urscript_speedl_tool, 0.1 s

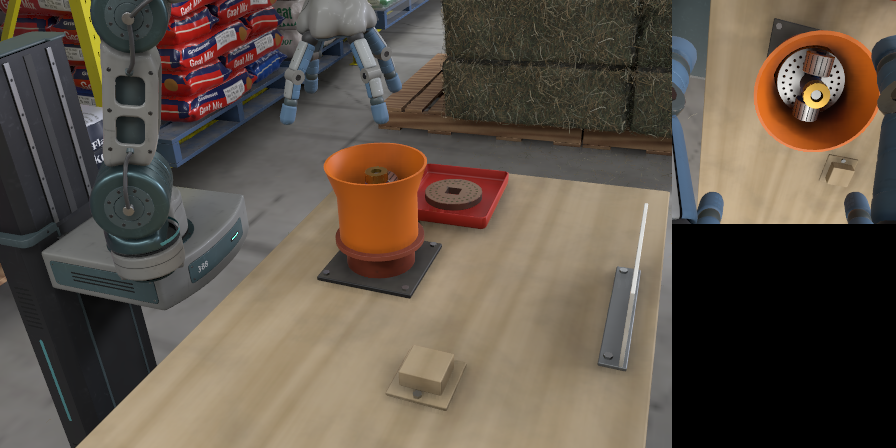R -15 318 957, 1 100 0, 54 0 -84, 160, tips 0 -93 157, 94 0 158, 0 93 157, -94 0 158. Base. Camera 605, -4 48 87, 100 8 0

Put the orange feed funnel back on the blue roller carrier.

speedl(in_tool([0.000, 0.000, 0.000, 0.00, 0.00, 0.00]), a=5)
rq_move(0)
set_thumb([0.000, 0.000, 0.000])
set_index([0.000, 0.000, 0.000])
set_middle([0.000, 0.000, 0.000])
set_ring([0.000, 0.000, 0.000])
set_base([0.000, 0.000, 0.00])
